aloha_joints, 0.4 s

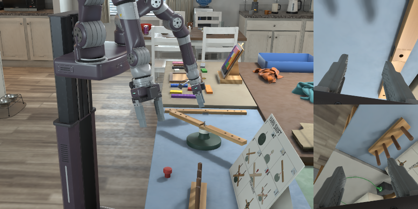R joints 30 8 55 97 -3 2 3, 387 -378 312, 28 -16 -95, 50 87 0, 72. L joints 45 55 63 44 78 11 -113, 390 460 90, 32 5 -95, -15 99 0, 60. Torso joints 922. Base. Camera 784 -1507 808, -30 89 -34, 95 32 0
[0.791, 0.961, 1.104, 0.772, 1.367, 0.198, -1.972, 0.63, 0.526, 0.132, 0.959, 1.694, -0.056, 0.028, 0.048, 0.77, 0.922, 0.000, 0.000, 0.000]

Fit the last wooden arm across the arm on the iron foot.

[0.904, 1.299, 0.597, 0.880, 1.117, 0.215, -1.730, 0.63, 0.528, 0.132, 0.960, 1.692, -0.059, 0.030, 0.050, 0.77, 0.922, 0.000, 0.000, 0.000]
